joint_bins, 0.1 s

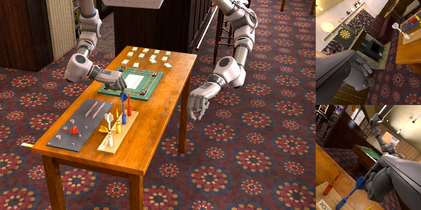R joints -31 2 107 -118 90 74, 159 -29 175, -5 41 -91, -13 90 41, 0, tips 21 44 80, 21 52 126, 5 44 74, -11 40 66, -27 37 59. L joints -34 46 104 -76 25 83, 351 302 213, 43 -6 -90, -55 78 -31, 12, tips 15 -33 124, 22 -61 125, 5 -60 125, -11 -40 66, -27 -38 59. Torso joints 657. Base. Camera 1472 305 940, -85 -11 -52, -15 99 2

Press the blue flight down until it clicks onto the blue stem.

128 128 128 128 128 128 0 128 128 128 128 128 128 128 128 128 128 128 128 128 128 128 128 128 128 128 128 128 33 128 128 128 128 128 128 128 128 128 128 128 128 128 128 128 128 128 128 128
